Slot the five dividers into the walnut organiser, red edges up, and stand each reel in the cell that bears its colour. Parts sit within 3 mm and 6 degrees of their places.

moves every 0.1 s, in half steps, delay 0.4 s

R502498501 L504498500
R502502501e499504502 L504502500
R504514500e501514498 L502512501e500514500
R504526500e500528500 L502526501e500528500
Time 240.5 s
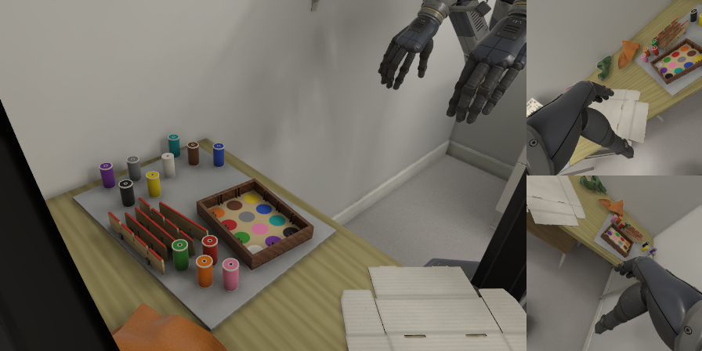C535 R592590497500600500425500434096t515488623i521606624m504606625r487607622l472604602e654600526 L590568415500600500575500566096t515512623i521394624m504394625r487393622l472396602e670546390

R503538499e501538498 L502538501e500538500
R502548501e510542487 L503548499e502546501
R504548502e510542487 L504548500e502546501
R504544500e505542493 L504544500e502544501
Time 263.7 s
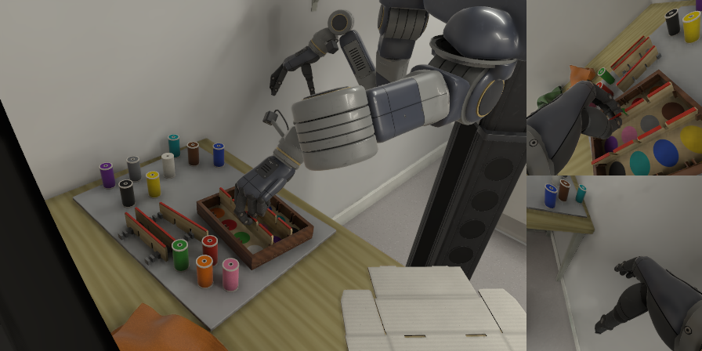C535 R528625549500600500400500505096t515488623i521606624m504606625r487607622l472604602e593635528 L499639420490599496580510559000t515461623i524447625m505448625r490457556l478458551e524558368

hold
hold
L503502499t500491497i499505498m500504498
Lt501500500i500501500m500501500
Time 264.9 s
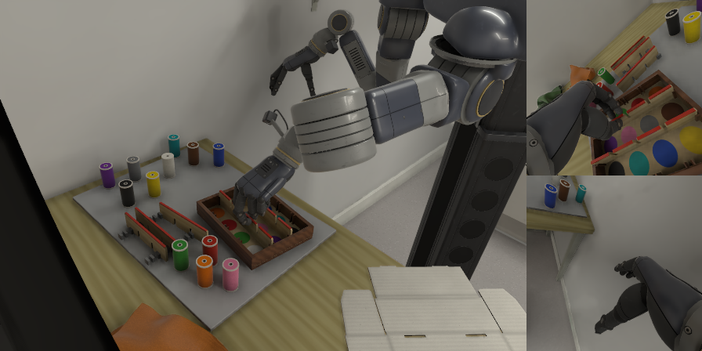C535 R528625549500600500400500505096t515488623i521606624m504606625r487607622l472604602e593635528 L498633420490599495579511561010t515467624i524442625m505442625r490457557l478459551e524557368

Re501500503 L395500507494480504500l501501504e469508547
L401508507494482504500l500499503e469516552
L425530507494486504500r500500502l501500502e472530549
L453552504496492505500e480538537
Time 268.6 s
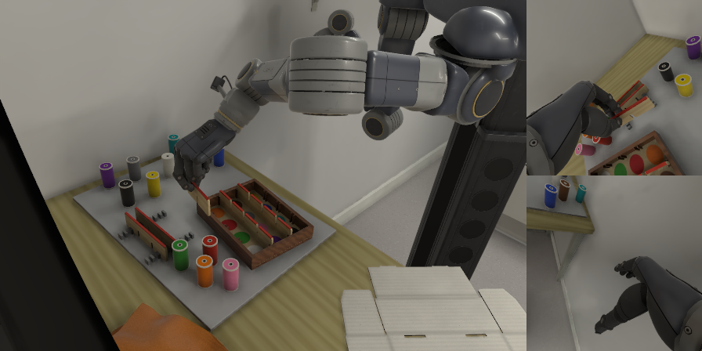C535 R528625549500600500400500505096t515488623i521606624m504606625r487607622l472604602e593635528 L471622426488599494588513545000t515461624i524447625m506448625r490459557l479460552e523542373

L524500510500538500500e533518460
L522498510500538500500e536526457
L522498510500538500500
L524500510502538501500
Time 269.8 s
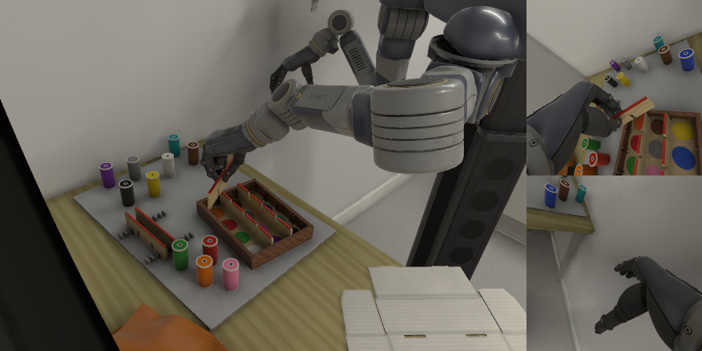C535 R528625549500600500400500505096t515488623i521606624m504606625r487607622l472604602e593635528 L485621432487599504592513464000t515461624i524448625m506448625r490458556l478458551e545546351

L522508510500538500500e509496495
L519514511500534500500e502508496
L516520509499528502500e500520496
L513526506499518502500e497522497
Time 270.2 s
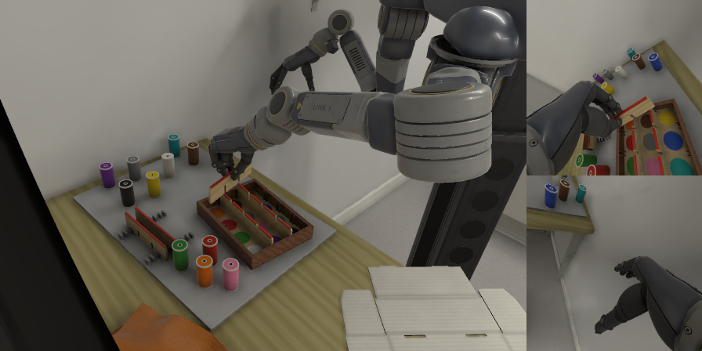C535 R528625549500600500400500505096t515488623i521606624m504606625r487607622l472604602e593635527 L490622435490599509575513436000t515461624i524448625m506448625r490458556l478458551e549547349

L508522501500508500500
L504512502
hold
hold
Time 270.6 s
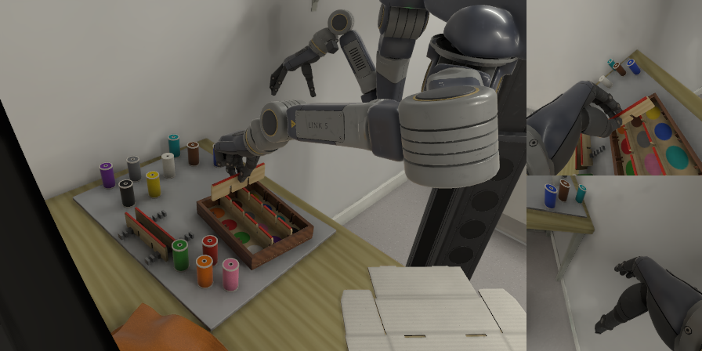C535 R528625549500600500400500505096t515488623i521606624m504606625r487607622l472604602e593635528 L493625437492599510562513422000t515461624i524448625m506448625r490458556l478458551e549550348

L502508501500502500500
L504520502
L504522502
L502520501502500501500
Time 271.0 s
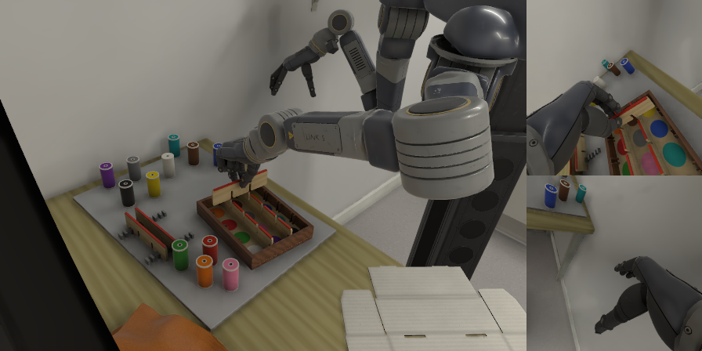C535 R528625549500600500400500505096t515488623i521606624m504606625r487607622l472604602e593635527 L494628437492599511560513421000t515461624i524448625m506448625r490458556l478458551e549551348

L502516501
L502516501
L502514501
L502512501
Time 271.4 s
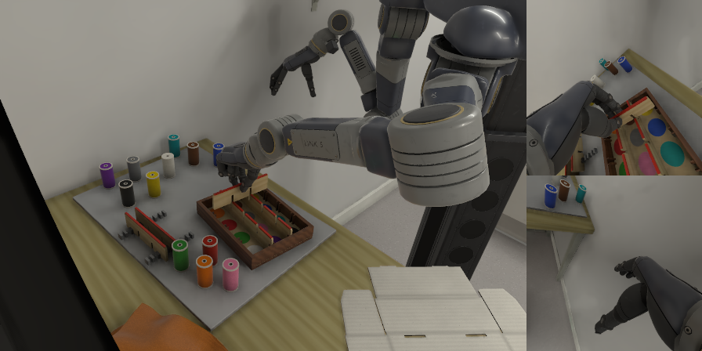C535 R528625549500600500400500505096t515488623i521606624m504606625r487607622l472604602e593635527 L494632437492599511559514421000t515461624i524448625m506448625r490458556l478458551e548555348

L503510499
L503510499
hold
hold
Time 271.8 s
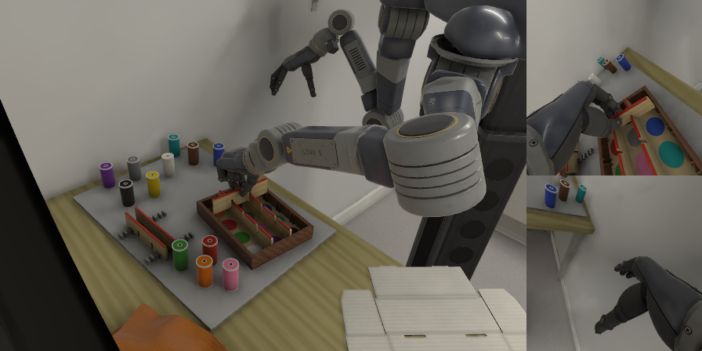C535 R528625549500600500400500505096t515488623i521606624m504606625r487607622l472604602e593635527 L494635437492599512559514421000t515461624i524448625m506448625r490458556l478458551e548557348

hold
L500506500500500496500
L497512501499498493500
L498516499498498495500
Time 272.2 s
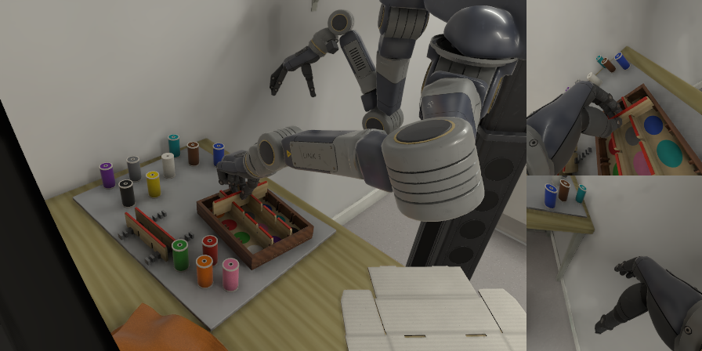C535 R528625549500600500400500505096t515488623i521606624m504606625r487607622l472604602e593635527 L494636437492599511559514421000t515461624i524448625m506448625r490458556l478458551e548558348

L500518500e492506503
L503516499e495504502
L502512501
Lm499510496r500499500
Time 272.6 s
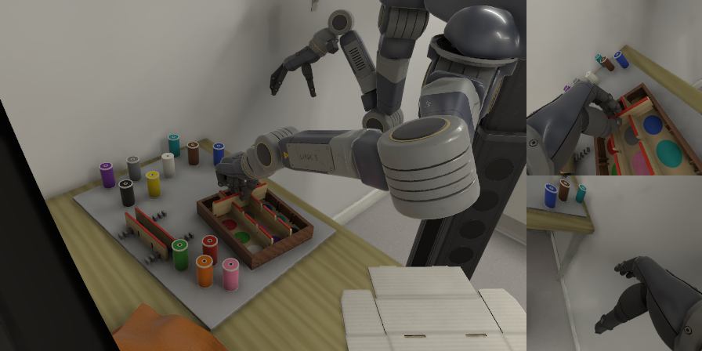C535 R528625549500600500400500505096t515488623i521606624m504606625r487607622l472604602e593635527 L493638437495599511560512421000t515461624i524448625m506448625r490458556l478458551e546558349

hold
hold
L501506498t501489496i499505498m501505497
Lt501500500i500500501m501500499r500501500
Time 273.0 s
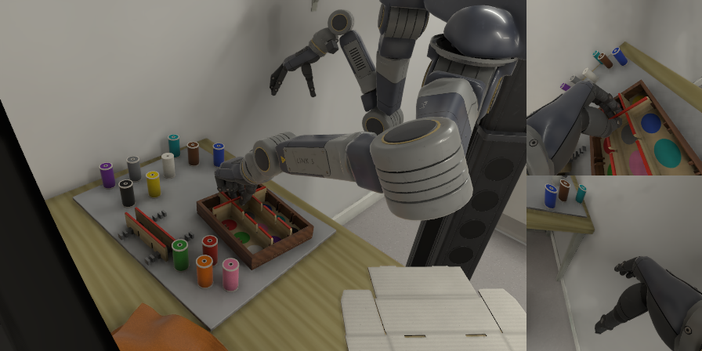C535 R528625549500600500400500505096t515488623i521606624m504606625r487607622l472604602e593635527 L494640437495599511560511421000t514461624i524448625m506448625r490458556l478458551e545559349

Lt500502500i500498500m500498499
L502500501t500503500i500498500m500497500
L502482501500496500500t500503500i500494500m500497500
L504464502500492500500t500505500i500493500m500494500r500501502l500501501
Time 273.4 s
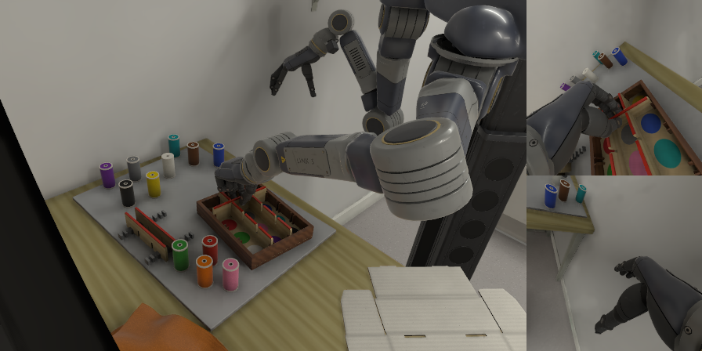C535 R528625549500600500400500505096t515488623i521606624m504606625r487607622l472604602e593635527 L493640437495599511560511421000t515461624i524447625m506447626r490457556l478458551e545559349

L504458502499480502500t500504500l501503503
L502458501499468502500t500502500m500496500r500501506l500501504
L496462498498462504500r500501504l500501503
L490466493498462504500m501499500l500500502
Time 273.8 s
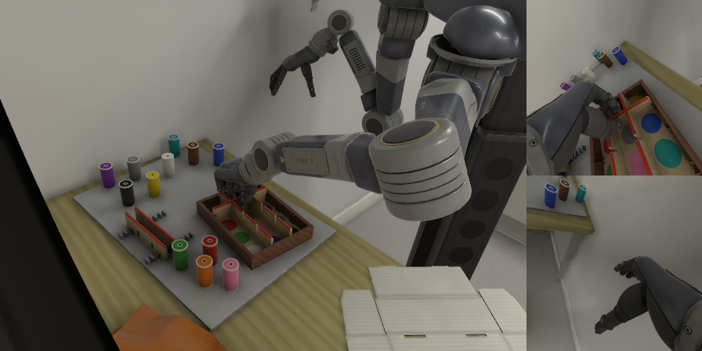C535 R528625549500600500400500505096t515488623i521606624m504606625r487607622l472604602e593635527 L493638437496599511562511422006t515465624i524443626m506444625r490458556l478458551e546558349

L482474490501462503500r500500502l500500503
L478480490501462503500r500500502
L472488488498462504500r500500502l500500503
L468494484498462504500r500500502
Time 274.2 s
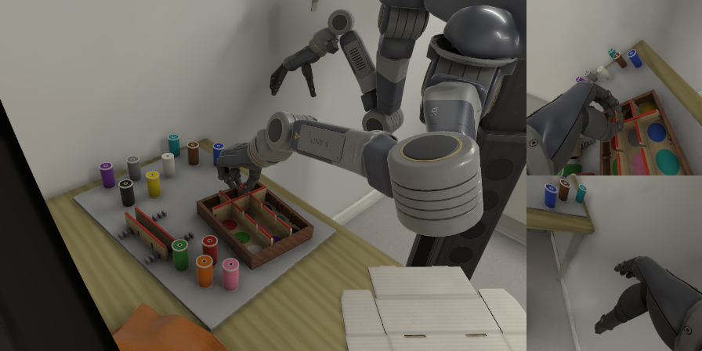C535 R528625549500600500400500505096t515488623i521606624m504606625r487607622l472604602e593635527 L492629436491599508580512442014t515468624i524439625m506439625r490460562l478460555e551566347

L465498480499462502500r500500502l501500501e474522519
L464498482499462502500r500500502l501500501e469518521
L462500482498462504500e468518523
L462500482498462504500l500501501
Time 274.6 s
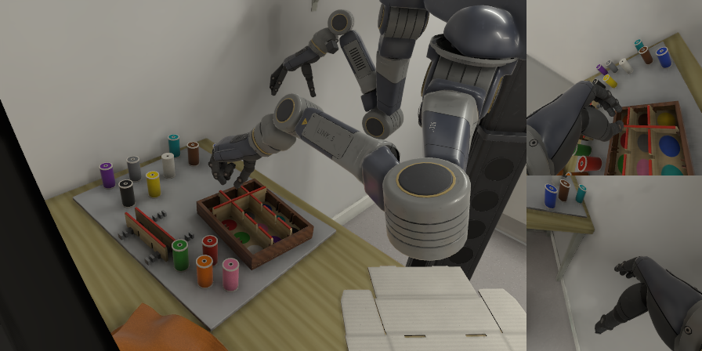C535 R528625549500600500400500505096t515488623i521606624m504606625r487607622l472604602e593635527 L487626434487599505592514464014t515468624i524439625m506439625r490460564l478460558e548575349

L463498480498462504500
L464500482499462502500
L462500482499462502500
L462498482498464504500e464504532
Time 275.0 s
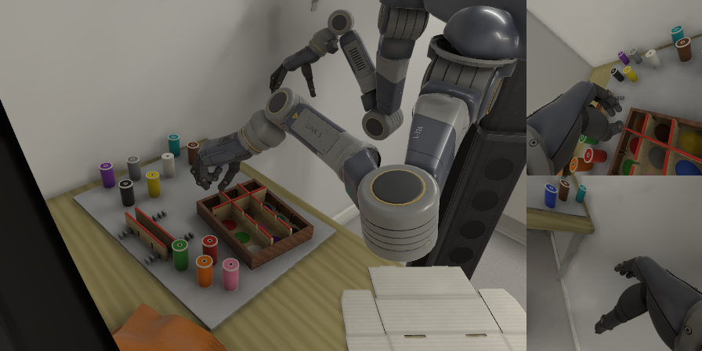C535 R528625549500600500400500505096t515488623i521606624m504606625r487607622l472604602e593635527 L478626429485599501599515492014t515468624i524439625m506439625r490460566l479460559e542578354

L462498482498464504500e464500532
L463498480498462504500e465502535
L462500482499462502500e466504538
L462500482499462502500e465502541
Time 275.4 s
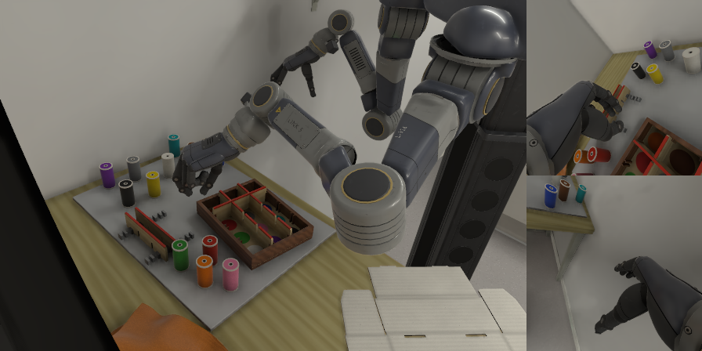C535 R528625549500600500400500505096t515488623i521606624m504606625r487607622l472604602e593635527 L469626425484599496596517521014t515468624i524439625m506439625r490460566l478461560e535581361

L462502482498462504500
L462510482498464504500
L468530484499468502500
L476548485499476502500
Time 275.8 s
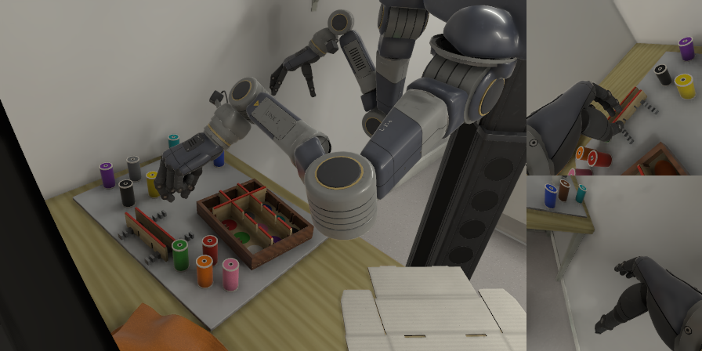C535 R528625549500600500400500505096t515488623i521606624m504606625r487607622l472604602e593635527 L460626420484598491586518547014t515468624i524439625m506439625r490460566l478461560e527582369

L488548493499486502500
L497534497e498510510
L503516499
hold
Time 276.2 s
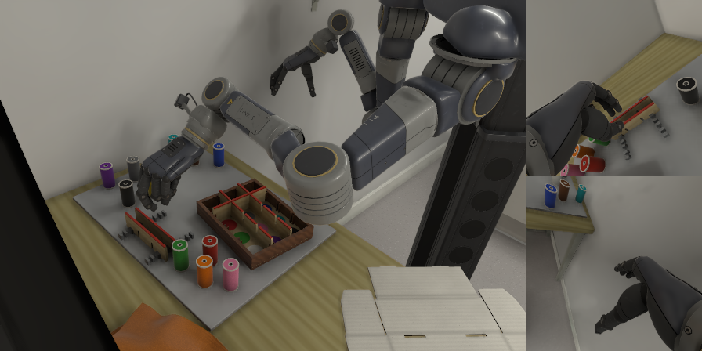C535 R528625549500600500400500505096t515488623i521606624m504606625r487607622l472604602e593635527 L452631416486598486571520568014t515468624i524439625m506439625r490460566l478461560e523585377

hold
L502514501t500496500i500505500m500505500
L504528502
L504522500t500496500i500506500m500505500
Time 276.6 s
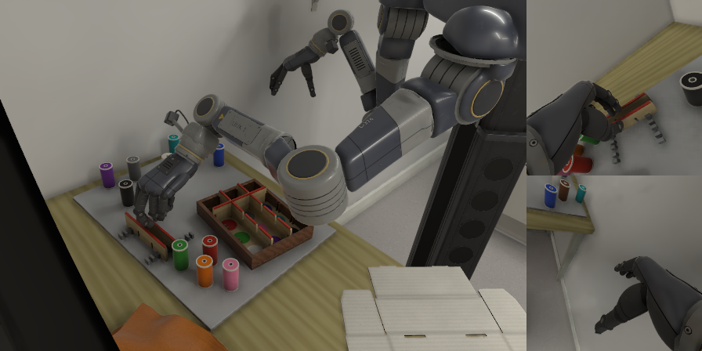C535 R528625549500600500400500505096t515488623i521606624m504606625r487607622l472604602e593635527 L451637415486598485568521571014t515468624i524439625m506439625r490460566l478461560e523587378

L503508499t500496500i500506500m500505500
Lt500496500i500506500m500505500
Lt500496500m500505500
L502498501501500498500t501496498i499503498m500502498
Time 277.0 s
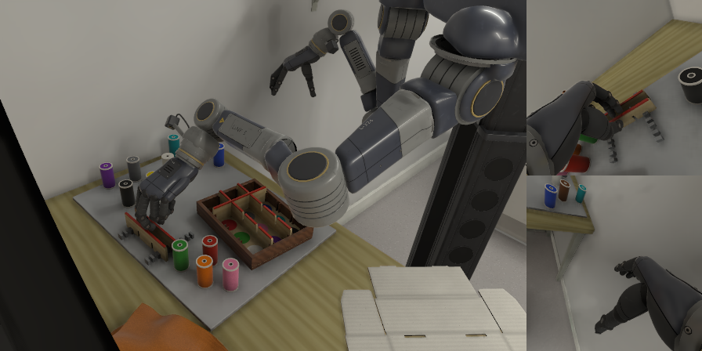C535 R528625549500600500400500505096t515488623i521606624m504606625r487607622l472604602e593635528 L451642416486598485568521570005t515464624i524443626m506443625r490460566l478461560e523589379

L502498501503500497500t501488495i497506496m499505496r500500498l501499498
L502496501506502496500t502480491i497510495m499508494r500500497
L503486499507502494500m499509495l501499497
L503470499504500495500r500500497
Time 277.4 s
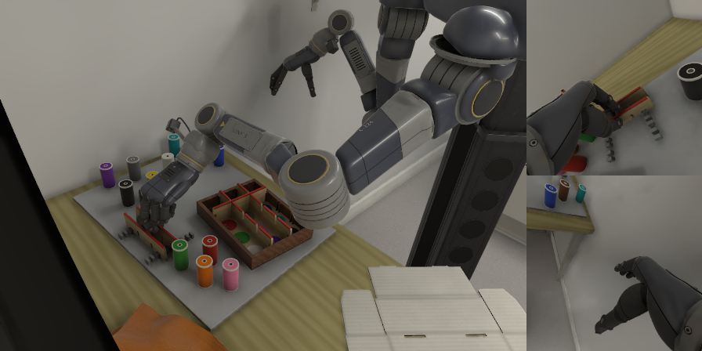C535 R528625549500600500400500505096t515488623i521606624m504606625r487607622l472604602e593635528 L451642415486598485568521570001t515463625i525447626m507447626r490460566l478461560e523589379

L502452501i497511496r500500497l500500498
L506430502501504498500l500500498e495466487
L513416501501512498500r500500497l500500498e500458476
L524434504501522498500e512472466
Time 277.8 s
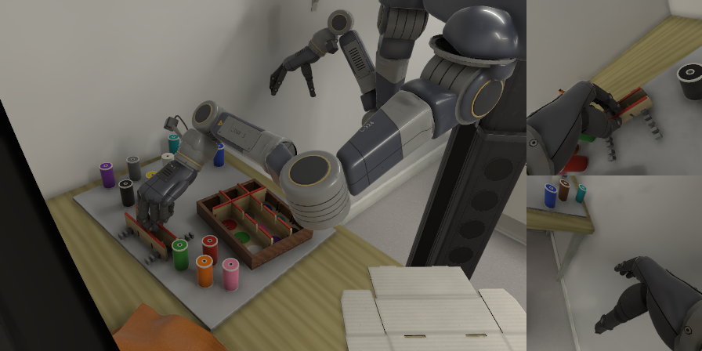C535 R528625549500600500400500505096t515488623i521606624m504606625r487607622l472604602e593635528 L452640415489599489569515571000t515461623i525447625m507447624r490460563l479460557e523588377

L534462506501532498500r500499497l500499498e524486460
L538484508501536498500e532494457
L539494506500536500500e536498457
L538498508500536500500r499499498l500499498e538500458
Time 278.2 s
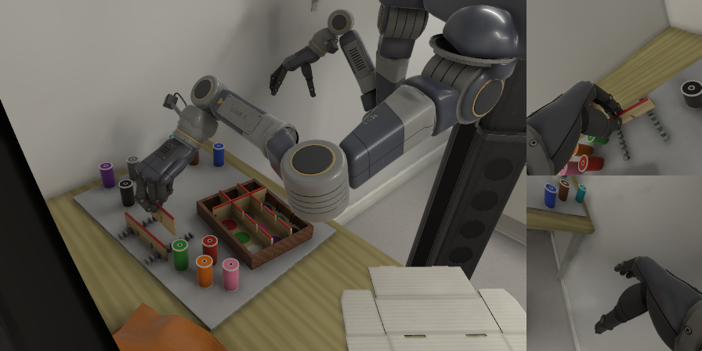C535 R528625549500600500400500505096t515488623i521606624m504606625r487607622l472604602e593635527 L453625416490599490574514566000t515461623i524448625m507447624r490460560l479460555e524581373

L538498508502536501500e541502461
L540498508502536501500e543500462
L540500508500538500500r500498499l500500499
L538500508500538500500
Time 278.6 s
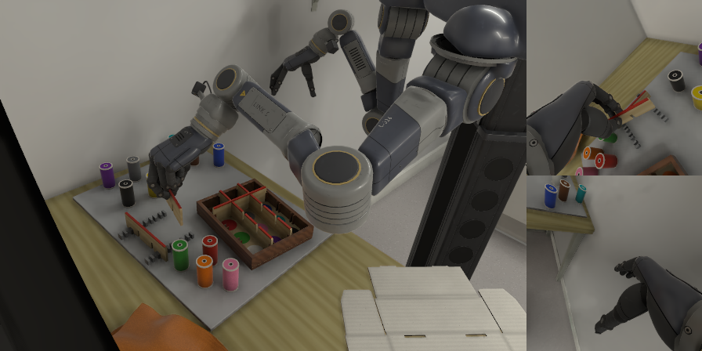C535 R528625549500600500400500505096t515488623i521606624m504606625r487607622l472604602e593635527 L461622418488599494589513544000t515461623i524448625m507447624r490459558l479459553e531580363

L538498508501536498500
L538498508501536498500
L538500508500536500500e543488471
L538500508500536500500e542484473
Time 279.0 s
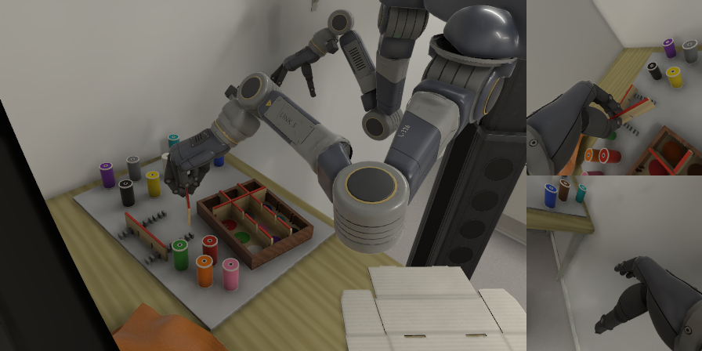C535 R528625549500600500400500505096t515488623i521606624m504606625r487607622l472604602e593635527 L470622420487599498598514514000t515461623i524448625m507447624r490457556l478458551e541580355

L537498510500536500500e542482474
L537498510500536500500
L538498508500536500500
L538500508503538499500
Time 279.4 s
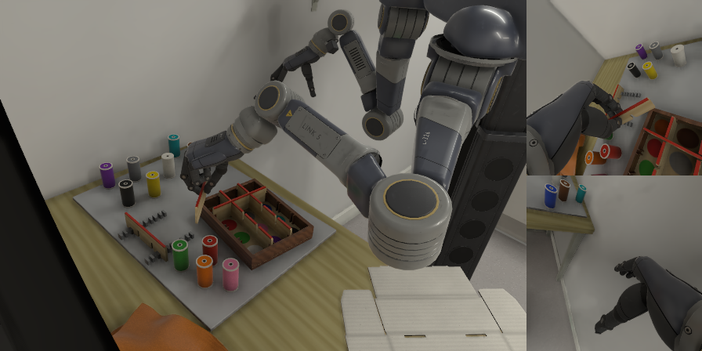C535 R528625549500600500400500505096t515488623i521606624m504606625r487607622l472604602e593635528 L478622422487599501598513487000t515461623i524448625m507447624r490457556l478458551e551578349

L538500508503538499500
L538498508500536500500
L537498510500536500500
L537500510500536500500e519464491
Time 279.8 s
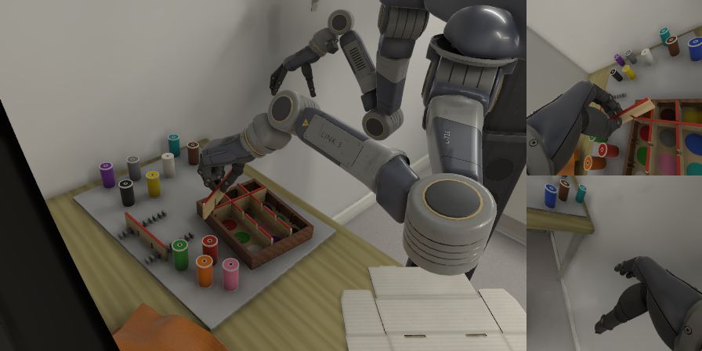C535 R528625549500600500400500505096t515488623i521606624m504606625r487607622l472604602e593635527 L487622424488599505591513460000t515461623i524448625m507447624r490457556l478458551e560574344

L536502507500536500500e515472496
L534510506500534500500e514492497
L532520507500530500500e512508498
L520526504500520500500e504514502
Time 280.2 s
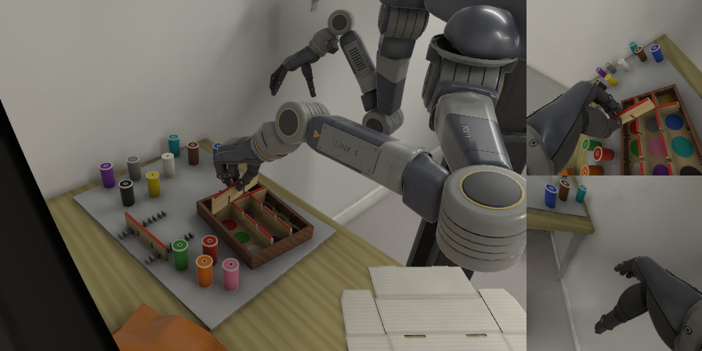C535 R528625549500600500400500505096t515488623i521606624m504606625r487607622l472604602e593635527 L495622426490599508576513436000t515461623i524448625m507447624r490457556l478458551e566567342

L510528502
L504516502500502500500
L502504501
hold
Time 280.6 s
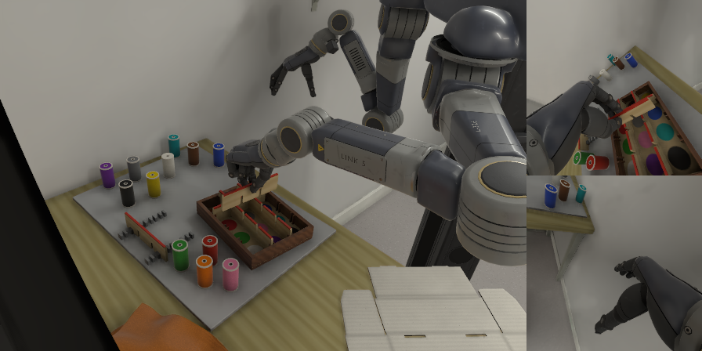C535 R528625549500600500400500505096t515488623i521606624m504606625r487607622l472604602e593635527 L500625427492599510562513422000t515461623i524448625m507447624r490457556l478458551e568567341

hold
L501500503499498497500
L501500503500496496500
L501500503500494496500
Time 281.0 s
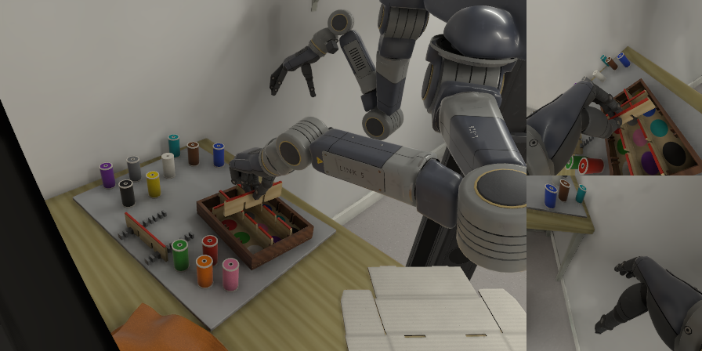C535 R528625549500600500400500505096t515488623i521606624m504606625r487607622l472604602e593635527 L501628427492599510560513421000t515461623i524448625m507447624r490457556l478458551e568569341

L501502503
L502510501499498497500
L502516501t503482492m499508496
L502518501
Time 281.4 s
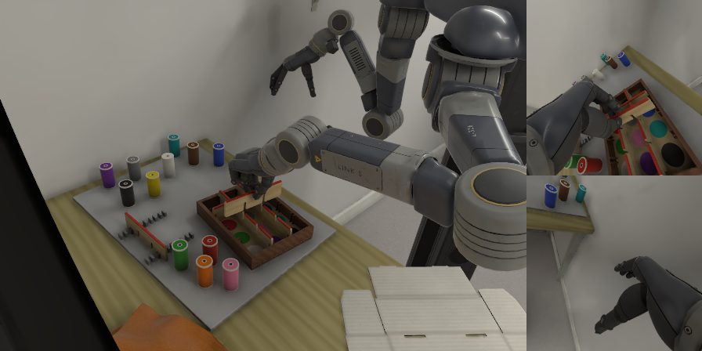C535 R528625549500600500400500505096t515488623i521606624m504606625r487607622l472604602e593635527 L501628427495599510563511423000t515461623i524448625m507447624r490457556l478458551e567568341

L502520501
L502518501499500502500
L502516501
L503512499
